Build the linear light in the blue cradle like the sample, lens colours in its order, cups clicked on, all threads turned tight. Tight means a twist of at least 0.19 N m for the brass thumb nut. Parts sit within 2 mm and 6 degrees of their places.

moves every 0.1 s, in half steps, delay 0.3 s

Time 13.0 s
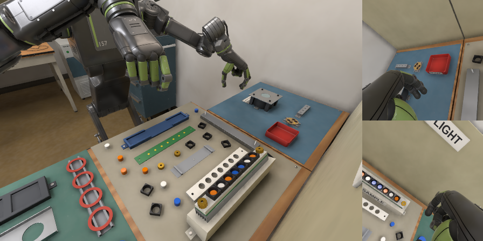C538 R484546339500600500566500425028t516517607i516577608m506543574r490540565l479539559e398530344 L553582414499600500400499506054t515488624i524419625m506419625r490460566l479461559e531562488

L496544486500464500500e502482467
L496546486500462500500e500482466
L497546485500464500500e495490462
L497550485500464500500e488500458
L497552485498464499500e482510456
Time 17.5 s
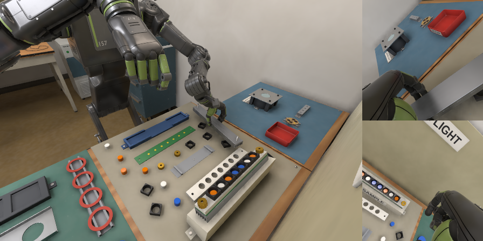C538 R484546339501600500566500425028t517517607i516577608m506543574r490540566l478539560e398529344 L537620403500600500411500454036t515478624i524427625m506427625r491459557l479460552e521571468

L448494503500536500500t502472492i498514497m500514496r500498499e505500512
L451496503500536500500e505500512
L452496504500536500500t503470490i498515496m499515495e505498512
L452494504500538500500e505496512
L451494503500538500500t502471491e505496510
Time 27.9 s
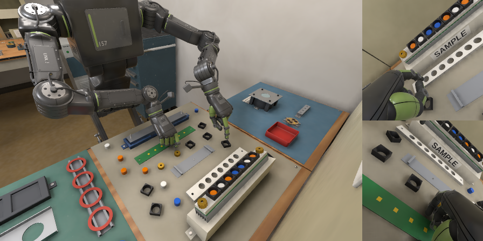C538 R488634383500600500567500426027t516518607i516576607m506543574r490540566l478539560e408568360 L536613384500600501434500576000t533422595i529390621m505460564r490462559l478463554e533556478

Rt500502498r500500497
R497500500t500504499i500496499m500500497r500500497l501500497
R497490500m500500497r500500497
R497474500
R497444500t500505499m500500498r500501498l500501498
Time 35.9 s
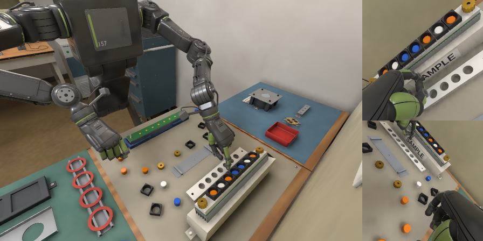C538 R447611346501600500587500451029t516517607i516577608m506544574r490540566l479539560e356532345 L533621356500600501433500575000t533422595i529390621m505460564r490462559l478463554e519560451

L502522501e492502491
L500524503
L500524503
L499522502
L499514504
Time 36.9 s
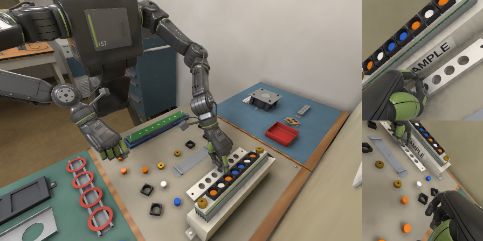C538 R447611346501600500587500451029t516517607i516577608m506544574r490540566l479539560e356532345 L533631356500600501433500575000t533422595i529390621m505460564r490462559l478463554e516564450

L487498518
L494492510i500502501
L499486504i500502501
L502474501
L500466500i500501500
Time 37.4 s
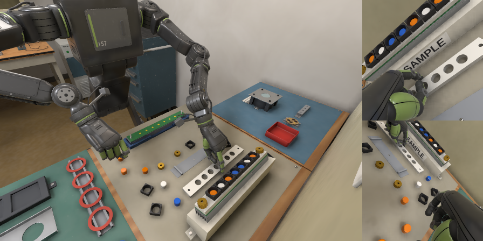C538 R447611346501600500587500451029t516517607i516577608m506544574r490540566l479539560e356532345 L529631360500600500433500574000t533422595i529388621m505460564r490462559l478463554e518565454

L502462491
L503462481
L503466471
L505474470
L504484483
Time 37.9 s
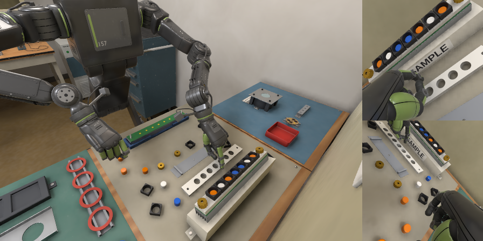C538 R447611346501600500587500451029t516517607i516577608m506544574r490540566l479539560e356532345 L529625360500600501433500574000t533422595i529391622m505460564r490462559l478463554e520563454

hold
hold
L499498504
hold
hold
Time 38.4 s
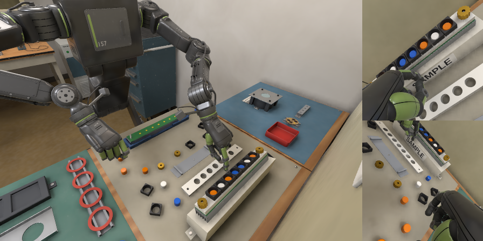C538 R447612346501600500587500451029t516517607i516577608m506544574r490540566l479539560e356532345 L530619354500600501433500575000t533422595i529391622m505460564r490462559l478463554e518560449

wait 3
Lt500506508i499500500m500501504
Lt497527524i498501502m500502522r500500501l500499501
Lt490561531i496503502m500474552r500500502l501499501
Lt487572521i496504502m501441554r500499505l501499503
Lt485563504m501442534
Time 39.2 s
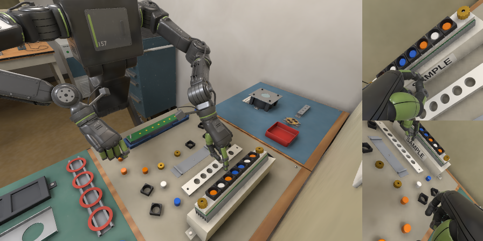C538 R447611346501600500587500451029t516517607i516577608m506544574r490540566l479539560e356532345 L530619354500600501433500575000t533423596i528391622m505460565r490462559l478463554e518560449

Lm501457509
Lt495516496r500500502l500500501
Lr500499502l501500501
Ll501500501
Ll501499501
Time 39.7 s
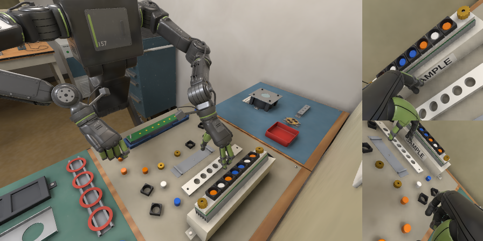C538 R447611346501600500587500451029t516517607i516577608m506544574r490540566l479539560e356532345 L530619354500600501433500575092t516507624i524398625m506402626r490461563l478462557e518560449

Lr500499501l500499501
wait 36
Rt500502500i500498500 L502498501t500496501i500501500m500502499
R500496503t501506499i501495500 L503500500t500482502i500511500m500511500
L501500498m500512500
Ri501495500 L501498498t500487500i500507499m500512500
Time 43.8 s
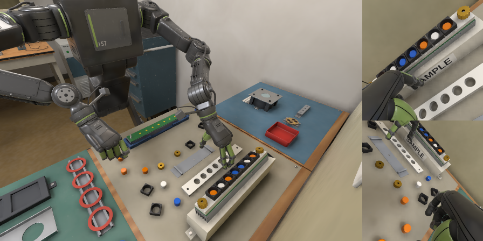C538 R447611346501600500587500451029t516517607i516577608m506544574r490540566l479539560e356532345 L530619354500600501433500575096t515512623i524397625m506394626r490460566l479461559e518560449

Ri500497500 L503498500t500490500i500508499m500512500
Rt500501500 L506498500t500494500i500511500m500512500
Rt499499500i500498499 Lt500494500i500510500m500510500
Rt500501500i500501500 L503498500i500505500m500505500
Ri500501500 L504500498t500499500i500501500m500501500
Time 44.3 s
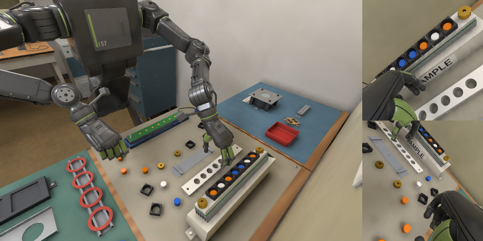C538 R447611346501600500587500451019t517523606i517571608m506544574r490540566l479539560e356532345 L531620353500600501433500575063t515491625i523413625m506413625r490460566l479461559e517560448

Rt500501500 Lt500495500i500503500m500503500r500500499l500500499
L501498498t500499500i500502500m500502500r499500500l501500500
L501500498t501493499i500504499m500505499r500500499l500500499
L504516498t500501500i500499500m500499500r500500501l500500501
L504534501
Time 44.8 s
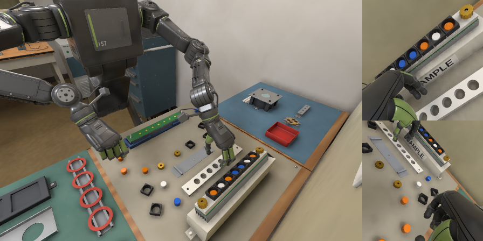C538 R447611346501600500587500451018t517524606i517571607m506544574r490540566l479539560e356532345 L532620352500600501433500575049t515485625i523421626m506421625r490460566l479461559e516560447

L502542501e482510490
L499540502t500494500i500506500m500506500
L500522503t500488500i500512500m500512500
L500508503t500488500i500512500m500512500
L500500503t500499500i500501500m500500499
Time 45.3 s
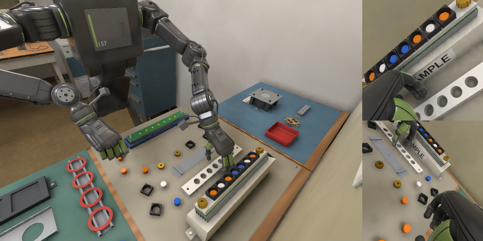C538 R447611346501600500587500451018t517524606i517571607m506544574r490540566l479539560e356532345 L532628351500600501433500575049t515485624i523421626m506421625r490460566l478461560e514561445

Lt501494498i500500499m500500498r500500498l501500499
Lt501488497i499503498m500503498r500500497l501500497
L499498504t501486497i499506499m500506499r500500497
L499488504t501488498i499506499r500500497l501500497
L498474506t501487497i500508498m500507498r500500497
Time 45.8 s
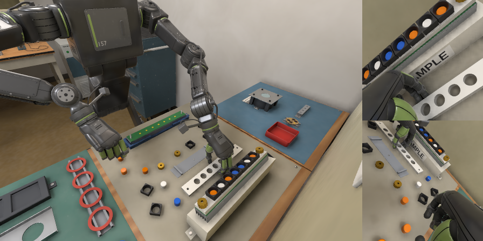C538 R447611346501600500587500451018t517524606i517571607m506544574r490540566l479539560e356532345 L532630351500600501433500575035t515478624i524428625m506428625r490460565l479461559e512562444

L487454515m500508498r500500497l501500498
L470444532r500500497l500500498
L448456553
L432474568t501486497i499507499m500506498r500499497l500500498e533504551
L423486576e527508549
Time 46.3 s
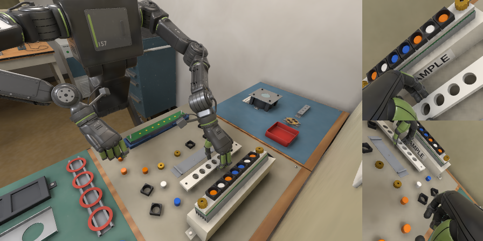C538 R447611346501600500587500451018t517524606i517571607m506544574r490540566l479539560e356532345 L530624353500600500433500575033t515477624i524429625m506429625r490460561l479461555e515561447

L423488576e521510544
L421490578r500499498l500499499e515514539
L421486578502502501500e508514533
L420488576e504514527
L420488576r499499499l500499499e500514521
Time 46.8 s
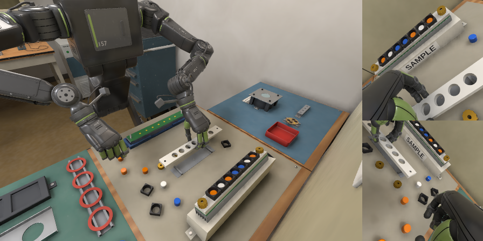C538 R447611346501600500587500451018t517524606i517571607m506544574r490540566l479539560e356532345 L512618371501600500433501574033t515478624i524429625m507429625r490459558l479461553e523562460

L423488576e497516516
L423488576e494518510
L420490576e489522504
L425490570e486524498
L444502554e486524498
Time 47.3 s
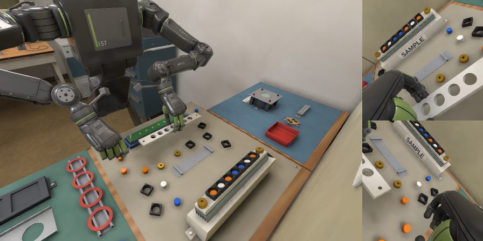C538 R447611346501600500587500451018t517524606i517571607m506544574r490540566l479539560e356532345 L490615390501600500434501575033t515478624i524429625m507429625r490458556l478459551e524566468

L466514534e489518501
L483512517
L495504506
hold
hold
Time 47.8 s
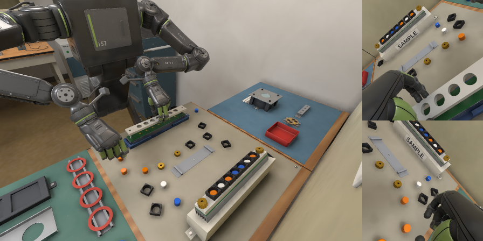C538 R447611346501600500587500451018t517524606i517571607m506544574r490540566l479539560e356532345 L476616404501600500434500575033t515478624i524429625m507429625r490458556l478459551e521572468

hold
hold
hold
L502496501
hold
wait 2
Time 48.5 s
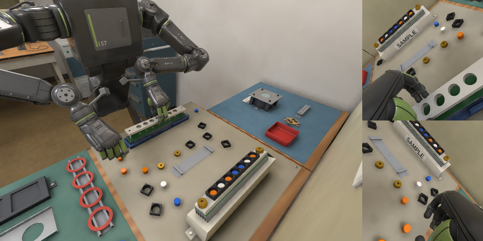C538 R447611346501600500587500451018t517524606i517571607m506544574r490540566l479539560e356532345 L475616404501600501434500575033t515478624i524429625m507429625r490458556l478459551e521573468

L499500502500500497500
L497504500500500494500
L499508502500500494500
L499512504
hold
L500502503
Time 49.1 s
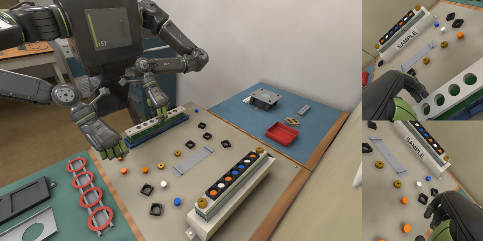C538 R447611346501600500587500451018t517524606i517571607m506544574r490540566l479539560e356532345 L475617404503600500434502575033t515478624i524429625m507429625r490458556l478459551e520573467

hold
hold
R515496504 L500504503
R535496506500502500500 L500510503t502486497r500499500l500499500
R559506508500506500500 L500514503
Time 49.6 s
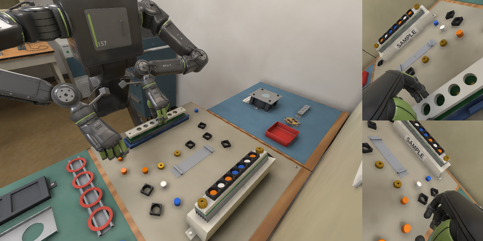C538 R447611346501600500587500451018t517524606i517571607m506544574r490540566l479539560e356532345 L475619404504600501434502575033t515478624i524429625m507429625r490458556l478459551e519574467

R580520510500510500500e593518487 L502514501t502489498i499505499m499505499
R590530511500512500500e601524491 L502510501t500496500i500502500m500502500l500501500
R592534509498512499500e602530500 L500504503t500501500i500499500m500499500r500501500
R586536510497512500500 Lt500503500i500497500m500497500
R580538510498512499500 L499496504t500505500i500495500m500495500
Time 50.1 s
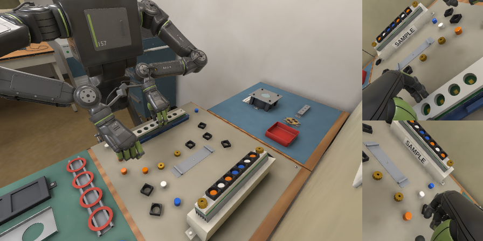C538 R462614348501600501585500447018t517524606i517571607m506544574r490540566l479539560e369534342 L475622404504600501434502575034t516478624i524429625m506429625r490457556l478458551e519575468

R559534508498508499500 L507484504t500507500i500493500m500493500r500501502l501502502
R535528506 L522472505t500505500r500501506l501501505
R516514503 L543468508500512500500r500501505
L562468510500524503500l501500503
L566470511500530503500r500500502e557436572
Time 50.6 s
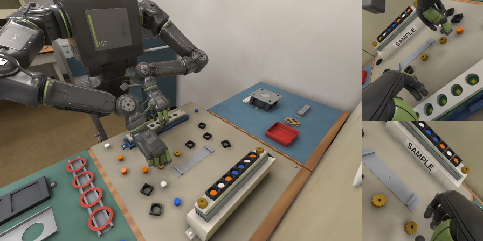C538 R482624350500600500579500439018t517524606i517571607m506544574r490540566l479539560e394543345 L477620404504600501434502575047t515484624i524422625m506422625r490459557l478460552e519575469

L563472512500532503500r500500502l500500502e550434574
L565476513500532503500r500500502l500500502e540436576
L568476510499530504500r500500502
L553490508499518502500r500500502l501500502
L535504506499506502500r500500502
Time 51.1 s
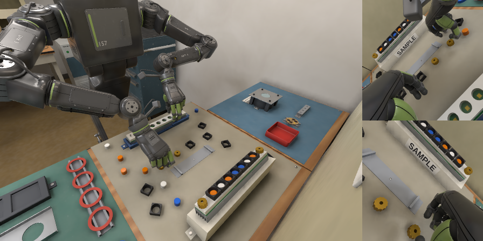C538 R483626350501600500579499439018t517524606i517571607m506544574r490540566l479539560e396545346 L493613407502600501454500589050t515486624i524421625m506421625r490459563l478461557e531561484

L515506504
L504500501500500500500
L497498500
hold
hold
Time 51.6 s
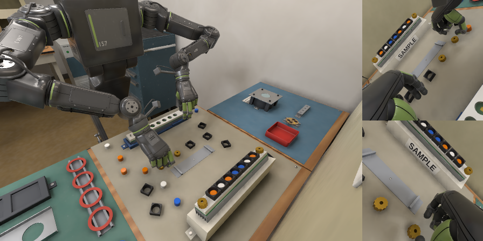C538 R483626350501600500579499439018t517524606i517571607m506544574r490540566l479539560e396545346 L504612409500600500464500593050t515486624i524421625m506421625r490459566l479461559e535553496

hold
L497498500
R497498500 L496498499
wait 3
Li500499500m500501500
Lt500506501i498492501m499511495
Lt500515501i495483501m498526481
Lt500522499i494478499m499532462
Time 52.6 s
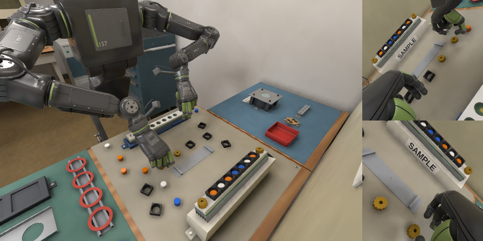C538 R483626350501600500579499439018t517524606i517571607m506544574r490540566l479539560e396545346 L503612408500600500464500593050t515486624i524421625m506421625r490459566l479461560e535553496

Lt500519498i494483497m501522459
Lt500512498m501509471
Li498498499m501501488
Li499497499m500500495
Lm500500498
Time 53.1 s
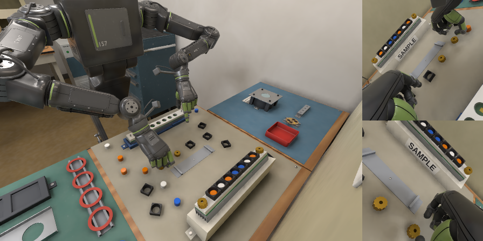C538 R483626350501600500579499439018t517524606i517571607m506544574r490540566l479539560e396545346 L503612408500600500464500593068t515510624i517397625m506456582r490459566l479461560e535553496

R497506500 Lt500488501i500512501
R497520500 L499496502t500484500i500512501
R497530503500502500500 Lt500486498i500512499
R497532503 Lt500490492i500511488
R499524502t501505500i501490500 Lt500488485i500513482
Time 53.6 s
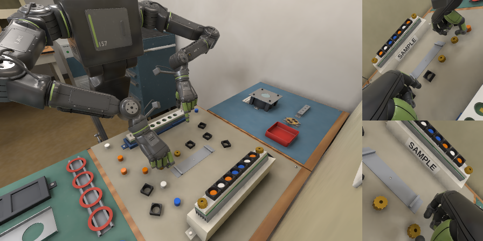C538 R483627350501600500579499439018t517524606i517571607m506544574r490540566l479539560e396545346 L503612408500600500464500593060t515505624i515404626m506456574r490459566l479461560e535553496

R499514502 Lt501490486i501510485
Ri501495500 Lt501488490i501510493
Rt500498500 Lt500495496i500503499
R493490505t500501499i501497498m500500499r500500499l500500499 Lt500494498i501505499m500500498r500500499l500500499
R488478511t500505498i501493497m500500497r500500497l500500497 Li500503500m501500500r500501500l500501500
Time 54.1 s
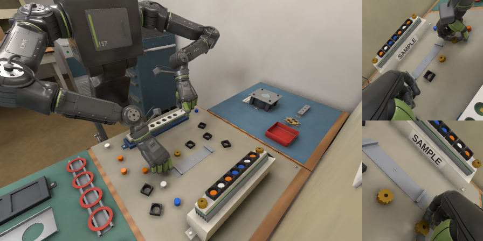C538 R483633350501600500579499438011t517527606i518564608m506544574r490540566l479539560e397549347 L503612408500600500464500593030t516485609i516423608m506456574r490459566l479461560e535553496

R474468525t500508497i501491496l501500497 Lm500500501
R453466544500504500500m500500497r500500497 Li500500501r500500501l500500501
R435466558500510500500t501508497i502490496m500500497r500500497l501501497 Lt500499500i500504499m500500499r500500499l500499499
R430468564500514500500i502489496m500500497 Lt500501501i500501500m500501500r500500501l500499500
R429470566500516500500i502489495m500500497r499500497l500500498 Lt500500501m500501500
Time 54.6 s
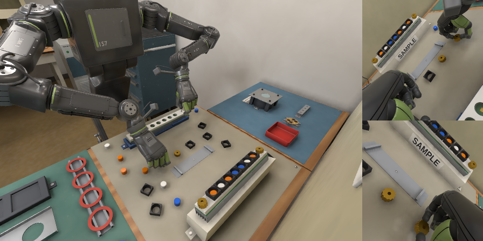C538 R479629354501600500579499438010t517528606i518563608m506544571r491540563l479539557e394548346 L503612408500600500464500593019t516477606i517429608m506456574r490460566l479461560e535553496

R430470564502518501500m500500497r499500497l500500498 Li500498500m500500501r500500501
R430470564502516501500 Li500499500
R431472563502514501500m500500497r500501497l500501498
R442484553
R459502539499504502500
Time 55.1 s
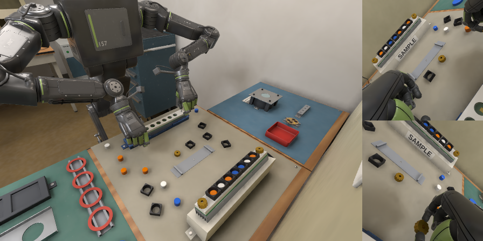C538 R460620371502600500569499428010t518529607i518563608m506544566r490540559l479540553e384548345 L503612408500600500464500593018t516477607i517430607m506457574r490460566l478460560e535553496

R478510523t499508496m500501498r500501499l500501499
R492506509
hold
Rr500502499
hold
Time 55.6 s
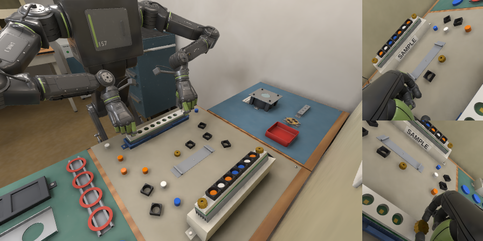C538 R449619381501600499565499424010t518529607i518563608m506544563r490541557l478541551e382552345 L503612408500600500464500593019t516477607i517430607m506457575r490460566l478460560e535553496

L496496492
L494494474500496500500
L491502445500490500500
L488516419500482500500
L483526402501476498500e470532390
R497498500 L483530396501470498500e458532386
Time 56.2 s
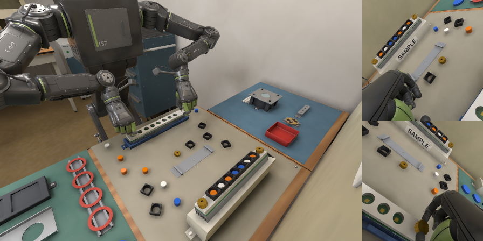C538 R449619381501600500565499424010t518529607i518563608m506545562r490543556l478541551e382552345 L503611406500600500463500593019t516477607i517430607m506457575r490460566l478460560e535554493

L485532401498470499500e449532394
L484538405498472499500e442530404
L488536419498478499500
L491532443500486500500
L496524471
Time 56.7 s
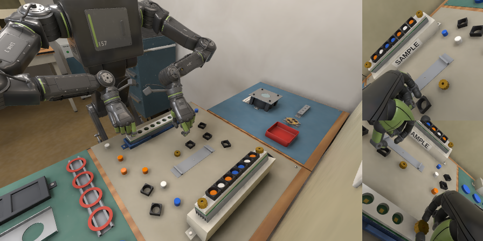C538 R449619381501600500565499424010t518529607i518563608m506545562r490543556l478541551e382552345 L500619380500600501443499582019t516477607i517430607m506457575r490460566l478460560e526562466

L499510492
L502500501
hold
hold
L499498502
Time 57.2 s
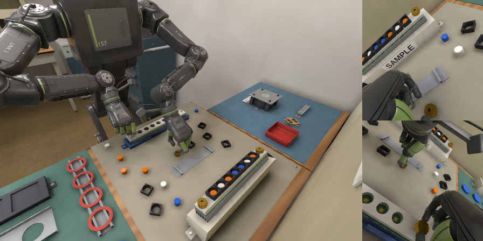C538 R449619381501600500565499424010t518529607i518563608m506545562r490543556l478541551e382552345 L498626366500600501434499575019t516477607i517430607m506457575r490460566l478460560e517566453

L499500502
L500512503
L500526503498500499500
L500532503
L500530503t501495499i501506500
L500518503i501510500
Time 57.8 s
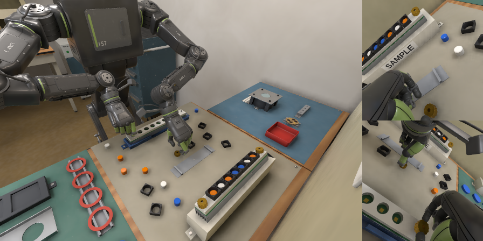C538 R449619381501600500565499424010t518529607i518563608m506545562r490543556l478541551e382552345 L498627366500600501434499575019t516477607i517430607m506457575r490460566l478460560e516567453

L500508503i501505500
L499500502t500499500i500502500
L499496504t500499499i500502498m500500499r500500499l501500499
L500486516t500496498i501506497m500500497r500500497l501500498
L503474531500498500500t501493497i502508496l501500497
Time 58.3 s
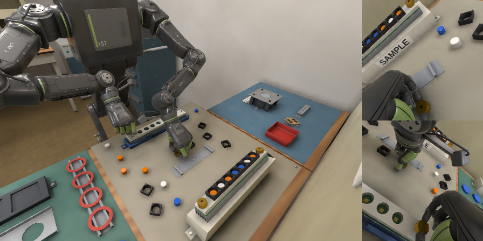C538 R449619381501600500565499424010t518529607i518563608m506545562r490543556l478541551e382552345 L498634366501600500434500575012t517473606i518436608m506457575r490460566l478460560e514570453

L505468559500494500500m500500497r500500497e533488538
L506470583500490500500t501492497i501510497m500500497r500500497l500500498e540490555
L508472599500486500500m500500497r500500497l500500498e537494565
L507474603502484501500i501510496m500500497r500500497l500500498e531498568
L507474600500482500500m500500497r500500497l500499498e527496567
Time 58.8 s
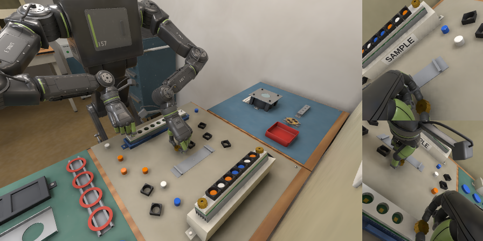C538 R449619381501600500565499424010t518529607i518563608m506545562r490543556l478541551e382552345 L498630373501600500433500574010t517472606i519436607m506456572r490460563l479460557e519569458

L507476603500480500500e524496568
L509476601502480501500m500500497r500499498l500499498e521494568
L509476601502482501500e518492568
L506476602503484500500t500492496i502510495m500500497r500499498l500499498e516490571
L507482595503486500500e511486567
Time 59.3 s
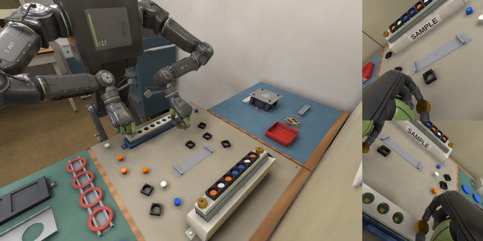C538 R449619381501600500565499424010t518529607i518563608m506545562r490543556l478541551e382552345 L500623399501600499422501563010t518471607i518437608m506456567r490460559l479459554e527567477

Rt499507497 L505494575e508488559
L501506548m500499499r499499499e505494541
L499506523t501494497i502509496e502498520
Lt500497498i501506497m500499499r500498499l500500499
L500498500t500498498i500505498m500499500
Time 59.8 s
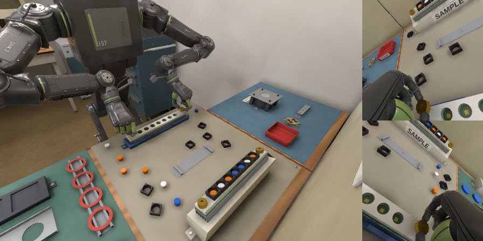C538 R449619381501600500565499424010t518529607i518563608m506545562r490543556l478541551e382552345 L502619424500600500415500552010t517471607i518437608m506456563r490459557l478458551e530564495

Li500505498r500499500
Lm500500501l501500501
hold
R499500502t499508496i502487493 L499502502t500497498i501506497
R498506499t499509496 L499508502498500499500
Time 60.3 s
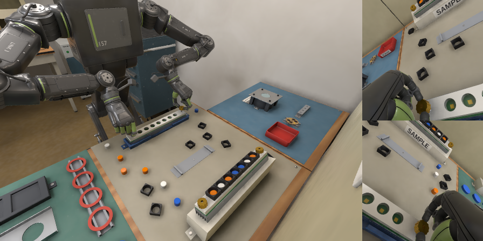C538 R449619381501600500565499424010t517529607i518563608m506545562r490543556l478541551e382552345 L502620427500600501415500552011t517471607i518436608m506455563r490457556l478458551e530564498

R498510499 L499512502
R498512499 L497512500
R499510502t500504498i501493497 L497508500
Rt501500500i500499500 L499506502i501506498
R497502503500508500500t500501500 L499502502500506500500t500498498i501505498
